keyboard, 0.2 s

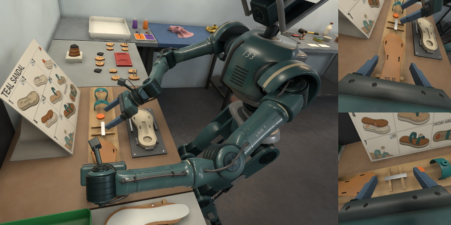R -166 545 648, -76 62 -21, -27 -1 96, 98. L -121 550 420, -16 65 74, 98 0 21, 86. Base. Camera 1443, 8 60 80, 99 -14 0

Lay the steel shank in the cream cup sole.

R> a2 f4 s2 e1
